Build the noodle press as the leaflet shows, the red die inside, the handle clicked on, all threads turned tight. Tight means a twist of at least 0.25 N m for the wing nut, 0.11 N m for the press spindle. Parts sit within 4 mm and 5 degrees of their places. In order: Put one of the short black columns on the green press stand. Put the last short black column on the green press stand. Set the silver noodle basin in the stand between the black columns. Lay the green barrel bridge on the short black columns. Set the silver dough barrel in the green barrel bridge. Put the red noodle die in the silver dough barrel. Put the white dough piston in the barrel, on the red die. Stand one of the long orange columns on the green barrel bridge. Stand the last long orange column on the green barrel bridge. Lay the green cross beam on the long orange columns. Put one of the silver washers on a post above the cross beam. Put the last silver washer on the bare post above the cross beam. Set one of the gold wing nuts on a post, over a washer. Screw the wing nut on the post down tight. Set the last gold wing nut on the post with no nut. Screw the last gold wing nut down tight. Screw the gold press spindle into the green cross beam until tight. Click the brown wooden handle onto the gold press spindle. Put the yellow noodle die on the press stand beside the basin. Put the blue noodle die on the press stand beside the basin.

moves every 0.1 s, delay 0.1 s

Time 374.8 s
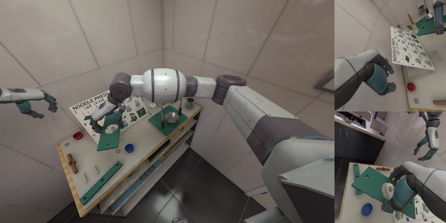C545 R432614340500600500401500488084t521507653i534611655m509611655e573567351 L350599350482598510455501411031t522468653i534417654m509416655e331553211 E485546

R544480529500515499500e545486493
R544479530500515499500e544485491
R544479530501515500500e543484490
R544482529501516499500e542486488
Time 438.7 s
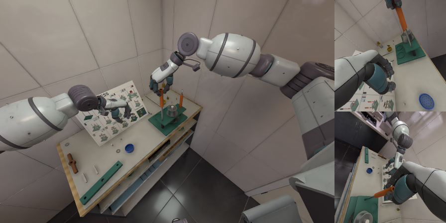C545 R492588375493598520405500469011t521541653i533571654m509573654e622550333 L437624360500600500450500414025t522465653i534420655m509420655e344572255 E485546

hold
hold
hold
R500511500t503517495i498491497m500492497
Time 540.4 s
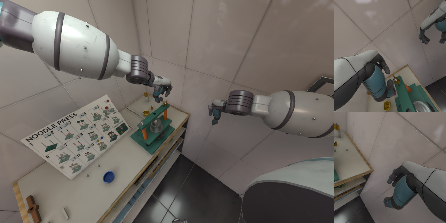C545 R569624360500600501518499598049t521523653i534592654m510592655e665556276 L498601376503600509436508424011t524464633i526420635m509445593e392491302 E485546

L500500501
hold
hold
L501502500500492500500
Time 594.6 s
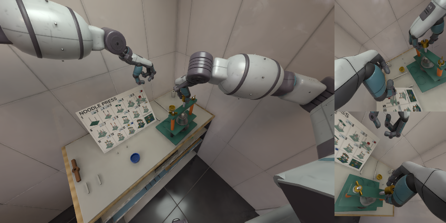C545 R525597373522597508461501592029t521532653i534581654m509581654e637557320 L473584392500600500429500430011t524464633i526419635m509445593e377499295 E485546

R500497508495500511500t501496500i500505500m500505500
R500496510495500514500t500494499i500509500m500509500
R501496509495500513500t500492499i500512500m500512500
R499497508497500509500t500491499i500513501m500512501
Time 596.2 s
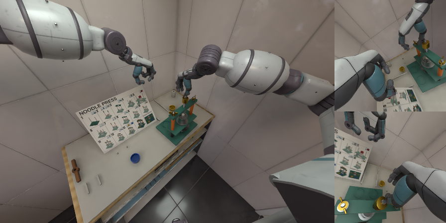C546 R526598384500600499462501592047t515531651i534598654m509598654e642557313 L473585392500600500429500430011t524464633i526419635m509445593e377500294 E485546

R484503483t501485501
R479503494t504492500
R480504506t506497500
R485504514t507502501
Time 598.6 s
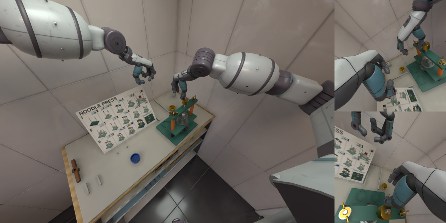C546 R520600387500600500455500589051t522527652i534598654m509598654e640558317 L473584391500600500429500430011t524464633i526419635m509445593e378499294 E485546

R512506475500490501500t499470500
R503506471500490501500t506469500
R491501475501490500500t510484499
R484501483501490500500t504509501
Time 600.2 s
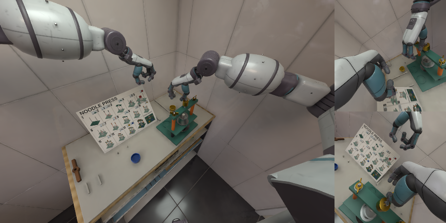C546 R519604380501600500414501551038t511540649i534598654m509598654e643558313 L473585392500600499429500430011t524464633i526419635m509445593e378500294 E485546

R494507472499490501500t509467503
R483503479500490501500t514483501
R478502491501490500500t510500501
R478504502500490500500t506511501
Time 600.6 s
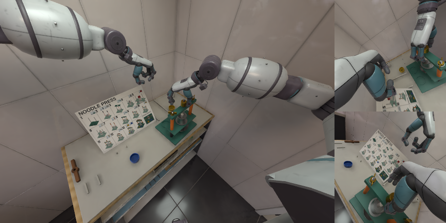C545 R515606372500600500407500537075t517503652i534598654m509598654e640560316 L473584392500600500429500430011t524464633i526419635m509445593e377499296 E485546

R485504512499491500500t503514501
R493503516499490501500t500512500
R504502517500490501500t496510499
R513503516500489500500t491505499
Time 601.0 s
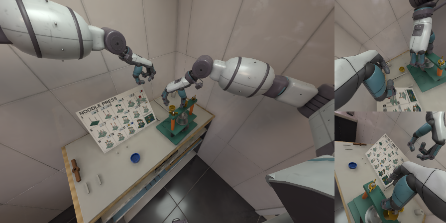C545 R509607375500600500403500524059t530519653i534598654m509598654e636562320 L473584392500600500429500430011t524464633i526419635m509445593e377499295 E485546

R520504511500489500500t488498500e505497496
R524506504500488501500t485490500e511496491
R525506494500488501500t488481501
R524505485499489501500t493472502
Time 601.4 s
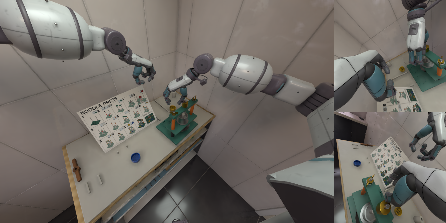C545 R515607377501600501401501510037t517541649i534598654m509598654e638561319 L473585391500600500429500430011t524464633i526419635m509445593e378500295 E485546

R522504483499493501500t500467503
R520502485t508472503
R517499491t512486501
R513499497t510502501
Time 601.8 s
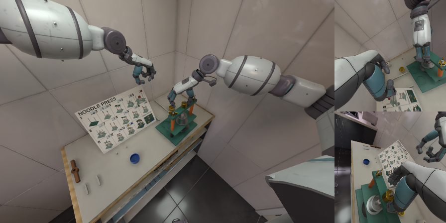C545 R521608372500600500400500501071t512507652i534598654m509598654e641560314 L473584391500600500429500430011t524464633i526419635m509445593e376499295 E485546

R508502501t508511501
Rt504512501
hold
hold
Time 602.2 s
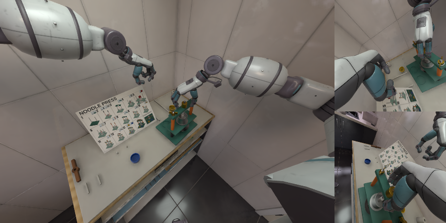C545 R525608372500600500400500502062t521516653i534598654m509598654e644560312 L473584391500600500429500430011t524464633i526419635m509445593e377499294 E485546

hold
Rt500501500
hold
R500501500
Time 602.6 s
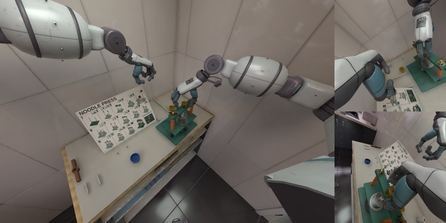C545 R525608372500600500400500502061t521517653i534598654m509598654e643560312 L473584392500600500429500430011t524464633i526419635m509445593e377499295 E485546

hold
R500500499
hold
hold
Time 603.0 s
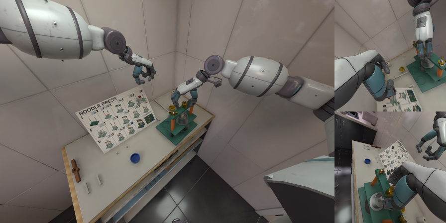C545 R525608371500600500400500502060t521518653i534598654m509598654e644560312 L473584391500600500429500430011t524464633i526419635m509445593e377499295 E485546

R502501503t500503500i500497500m500497500
R503502505500501500500t500505500i500495500m500495500
R503502504500504500500
R502501502500508500500t500504500i500496500m500496500
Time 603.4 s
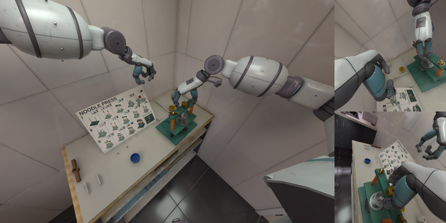C545 R525608373500600500400500503054t521521653i534595654m509595654e644560312 L473584391500600500429500430011t524464633i526419635m509445593e377499295 E485546

R501500500500513500500t500504500i500496500m500496500
R500499499500517500500t500504500i500496500m500496500
R499499499500519500500t500504500i500496500m500496500
R499500500501520500500t500504500i500496500m500496500
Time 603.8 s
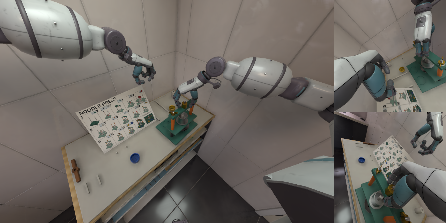C545 R526608373500600499402500522044t521525653i534590654m509590654e646558309 L473584391500600500429500430011t524464633i526419635m509445593e377499295 E485546

R500501500501521500500t500504500i500496500m500496500
R500500500500520500500t500504500i500496500m500496500
R500500500500520500500t500505500i500496500m500496500e505495495
R500500500500520500500t500505500i500496500m500496500
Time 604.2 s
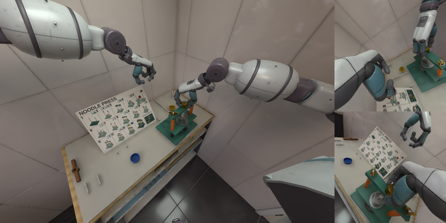C545 R526608373500600499413501549035t522530653i534585654m509585654e648557306 L473584391500600500429500430011t524464633i526419635m509445593e377499295 E485546

R500500500501520500500t500505500i500496500m500501500
R500501499500520500500t500505500i500496500m500501500
R501500500500521500500t500501500i500501500
R500500500500521500500t501507498i499497499m500494499
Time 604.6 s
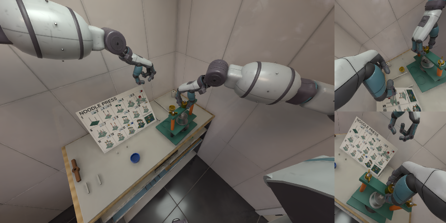C545 R525608373500600499430500572028t521535654i534581655m509585654e648557307 L473584392500600500429500430011t524464633i526419635m509445593e377499295 E485546

R500500500501520500500t501514496i499493498m499491497
R500500500501520499500t502518495i499490498m499490497
R500500500500520499500
R500500500500521499500
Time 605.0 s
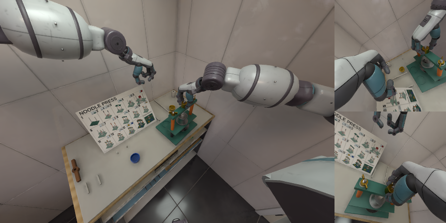C545 R525608373500600500454500589025t521537653i534581654m509583654e646560309 L473584392500600500429500430011t524464633i526419635m509445593e377499295 E485546

R501500500500521500500t504518495i498491497m500490497
R501500500500520499500t504520494i498490497e488504513
R501500500500520499500t505522493i497489497m500489496
R501499500500521499500
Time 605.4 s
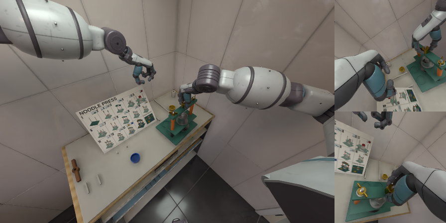C545 R525609373499600500480500598024t520537653i535580654m509583654e642562314 L473584392500600500429500430011t524464633i526419635m509445593e377499295 E485546

R501499500500521499500t506521493
R501499500500521499500
R502499500500520499500
R503499500500519499500t510522494m499488496
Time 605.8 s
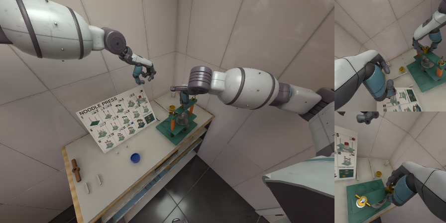C545 R525609373499600500509500600024t516537652i534579654m509583654e635566319 L473584392500600500429500430011t524464633i526419635m509445593e377499295 E485546

R502499499499516499500e485503513
R502499499499512499500t512522494
hold
Rt514522493m499490496
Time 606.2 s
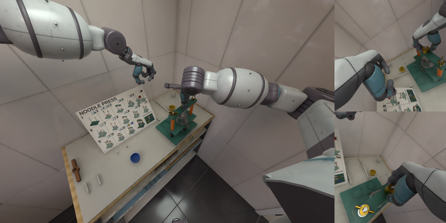C545 R525609373499600500527500596023t515537652i535580655m509581654e631567323 L473584392500600500429500430011t524464633i526419635m509445593e377499295 E485546

hold
hold
R502500500t506511497i498494498m500495498 L501489499
Rt498500500i500499500m501500500 L501476500
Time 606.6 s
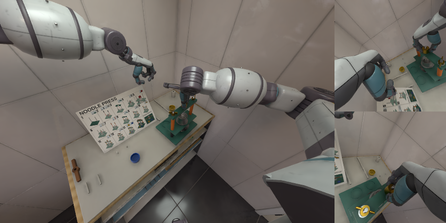C545 R525609373500600500527500596024t518537652i535580655m508581654e631567323 L473584392500600500429500430011t524464633i526419635m509445593e377499295 E485546

Rt498500500i500501500 L501459500e499486492
Rt498500500m500501500 L501451499e501481491
R501500499t499500500i500501500m500501500 L501446499e502480491
R500497499m500502500 L500448500e502483492
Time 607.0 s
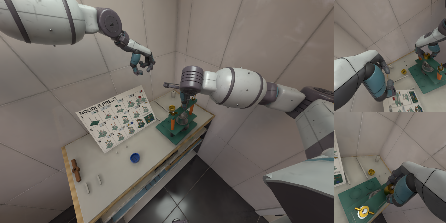C545 R526608373500600500528500596028t516534653i535583655m509583654e631567323 L473565392500600500429500430011t524464633i526419635m509445593e377492291 E485546

R500490500t500495500i499504500m500505500 L500459500e502487494
R499480500t502492500i499508499m500508500 L500472500e502491496
R499473500t504491500i499509499m500508500 L500485500e502495498
R499471500i499505500m500504500
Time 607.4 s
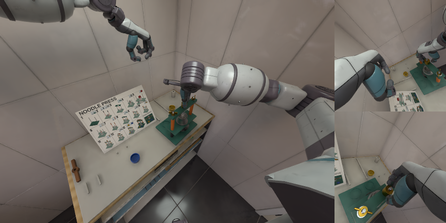C545 R525602373500600500528500596043t518527653i534590654m509590654e630564324 L473552392499600500428500430011t524464633i526419635m509445593e378488289 E485546

R495478502500499500500t503497500
R489489502500496500500
R477498504501491500500i500499500
R466504506501487500500
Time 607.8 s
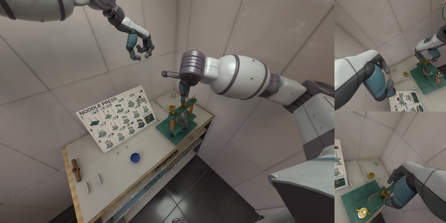C545 R521596374500600500523500597047t521525653i533592655m509592654e627563328 L473552392499600500428499430011t524464633i526419635m509445593e378488290 E485546

R456511505502483500500e477507516
R450515503502481501500e476508516
R449516501503480501500
R449517498503480501500
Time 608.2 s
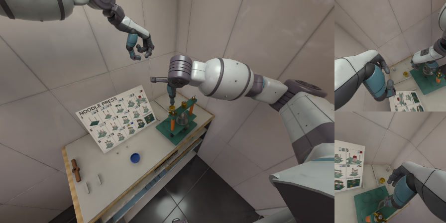C545 R502601375500600503498497600047t521525653i534591655m509592654e617567334 L473552391499600500429499430011t524464633i526419635m509445593e378488289 E485546

R450518494503480501500
R451519491503480501500e477512510
R452518486504480502500e478511509
R452518483504480502500e478512508
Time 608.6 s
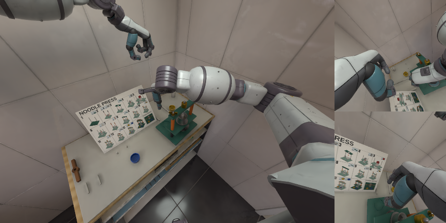C545 R482608373498600507470493595047t521525653i534591655m509592654e606571339 L473552391499600500428499430011t524464633i526419635m509445593e378488289 E485546

R453519478504480501500e477515506
R457517477504481501500e478513505
R473511484502488501500
R490506493501495501500
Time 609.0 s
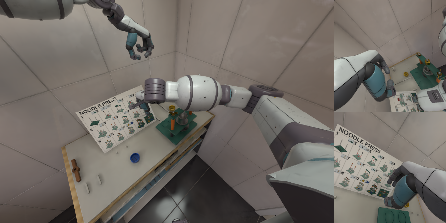C545 R465614365496599511448489585047t521525653i534591655m509592654e597576342 L473552392499600500428499430011t524464633i526419635m509445593e378488290 E485546

hold
R501500500
hold
hold
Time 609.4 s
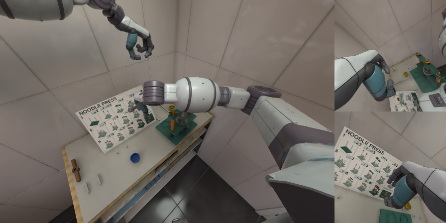C545 R465615365495599511448488584047t521525653i534591655m509592654e597577341 L473552392499600500428499430011t524464633i526419635m509445593e378488289 E485546

hold
R499501500
hold
hold
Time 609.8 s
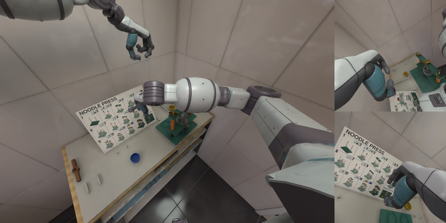C545 R465615365495599511448488584047t521525653i534591655m509592654e597577341 L473552392499600500428500430011t524464633i526419635m509445593e378488289 E485546

hold
R483506489501492500500
R466513478502484501500
R456517470503480501500e474511506 L499500500
R456516471503480501500e474508506
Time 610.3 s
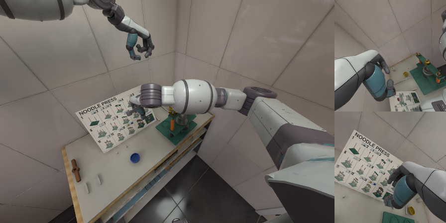C545 R456618359493599512437486576047t521525653i534591655m509592654e591580343 L473552392499600500428499430011t524464633i526419635m509445593e378488290 E485546

R457513472502480500500e473506506
R459513473501480500500e472505506
R460513475501480500500e472503506
R460513477500480500500e471502507
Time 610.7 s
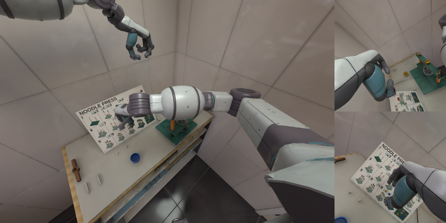C545 R439624348490599513418485555047t521525653i534591655m509592654e579582346 L473552392499600500428500430011t524464633i526419635m509445593e378488290 E485546

R460511479500480500500e469498507
R460510479499480499500
R461510480499480498500
R461510480499480498500
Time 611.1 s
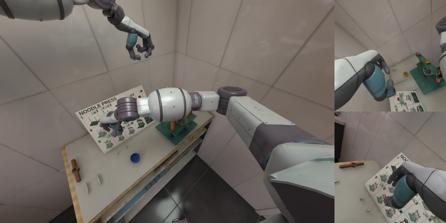C545 R422628339489599510406486530047t521525653i534591655m509592654e565580349 L473552391499600500428499430011t524464633i526419635m509445593e378488289 E485546

R461511481499480498500
R461511481499480497500e457488505
R461512481499480497500e454486504
R460512481499481496500
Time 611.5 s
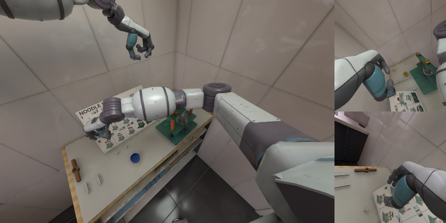C545 R407633331491599506400491502047t521525653i534591655m509592654e547575351 L473552391499600500428499430011t524464633i526419635m509445593e378488289 E485546

R460514480499481496500
R460515479499481496500
R460517478500481496500
R460518477500481496500
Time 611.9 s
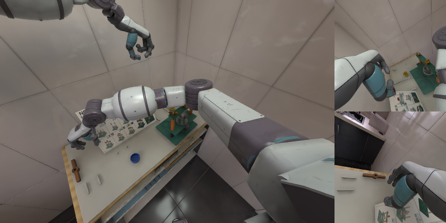C545 R391639322496600503403497475047t521525653i534591655m509592654e526574348 L473552391499600500428499430011t524464633i526419635m509445593e378488289 E485546

R460521477500480496500
R461524477499480496500
R463526476499481497500e447515471
R466525477500483498500e452514470
